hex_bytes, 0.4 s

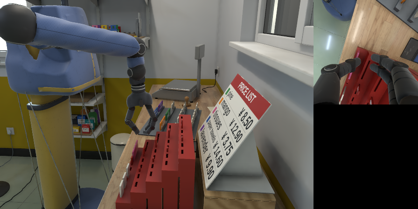R -67 456 1079, 7 100 2, 97 -7 22, 26, tips 0 -25 176, 15 24 178, -15 23 178. Base. Camera 586, 0 30 95, 100 1 0

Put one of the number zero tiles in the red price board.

9CF9B2773809835471D38800800800800800800800800800800800800
